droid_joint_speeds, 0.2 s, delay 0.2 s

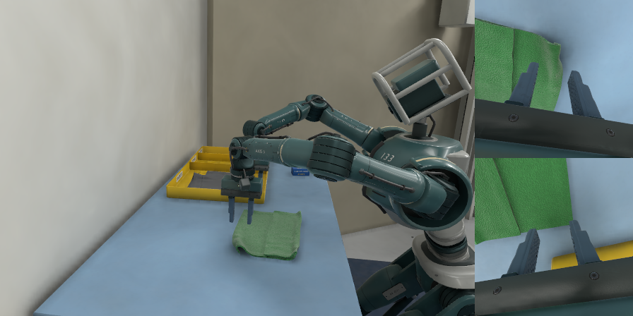R joints 117 21 -119 81 -61 77 -40, 519 -104 105, 0 1 -100, 100 0 0, 40. L joints 115 29 -115 84 113 -80 -42, 520 154 105, 1 0 -100, 100 -1 1, 40. Torso joints 266. Base. Camera 383 1144 555, 15 -95 -26, -99 -16 2

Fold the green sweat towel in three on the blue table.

[-0.14, -0.03, -0.05, 0.00, -0.09, -0.15, 0.03, 0.66, -0.14, -0.10, -0.05, 0.00, -0.08, 0.17, 0.09, 0.66, 0.000, 0.000, 0.000, 0.00]
